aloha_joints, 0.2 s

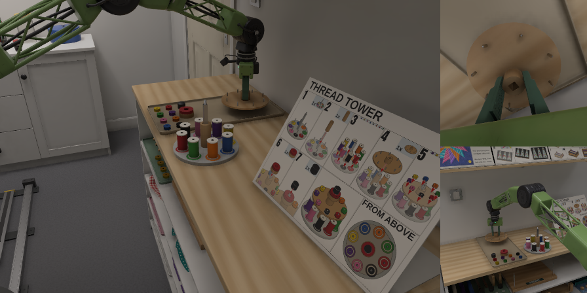R joints -8 61 54 0 65 33, 1115 149 872, 0 0 -100, 43 90 0, 35. Torso joints 597. Base. Camera 535 -995 1369, 34 81 -48, 92 -39 0
[-0.140, 1.073, 0.934, -0.002, 1.134, 0.582, 0.33, 0.597, 0.000, 0.000, 0.000]

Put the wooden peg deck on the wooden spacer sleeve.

[-0.115, 0.988, 1.069, -0.002, 1.087, 0.558, 0.25, 0.597, 0.000, 0.000, 0.000]
